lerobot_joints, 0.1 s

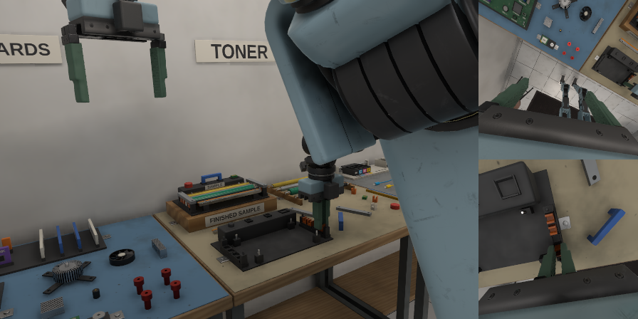R joints 95 46 -101 120 -110 76 93, 380 -190 36, 0 0 -100, -27 -96 0, 11. L joints -4 139 36 107 133 -80 38, 426 284 387, 0 0 -100, 0 -100 0, 110. Torso joints 460. Base. Camera -39 533 384, 68 -70 -21, -73 -69 -5
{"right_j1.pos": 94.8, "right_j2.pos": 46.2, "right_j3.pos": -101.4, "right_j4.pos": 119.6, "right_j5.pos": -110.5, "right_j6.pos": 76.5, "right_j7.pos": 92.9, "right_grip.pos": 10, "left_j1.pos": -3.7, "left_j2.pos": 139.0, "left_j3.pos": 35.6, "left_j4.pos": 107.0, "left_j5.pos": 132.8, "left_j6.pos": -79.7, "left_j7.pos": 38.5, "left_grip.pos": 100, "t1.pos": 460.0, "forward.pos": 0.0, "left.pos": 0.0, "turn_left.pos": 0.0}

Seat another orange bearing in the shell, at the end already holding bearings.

{"right_j1.pos": 94.6, "right_j2.pos": 46.1, "right_j3.pos": -101.5, "right_j4.pos": 119.3, "right_j5.pos": -110.7, "right_j6.pos": 76.2, "right_j7.pos": 92.7, "right_grip.pos": 0, "left_j1.pos": -3.8, "left_j2.pos": 139.1, "left_j3.pos": 35.6, "left_j4.pos": 106.9, "left_j5.pos": 132.9, "left_j6.pos": -79.7, "left_j7.pos": 38.4, "left_grip.pos": 100, "t1.pos": 460.0, "forward.pos": 0.0, "left.pos": -0.2, "turn_left.pos": 0.0}
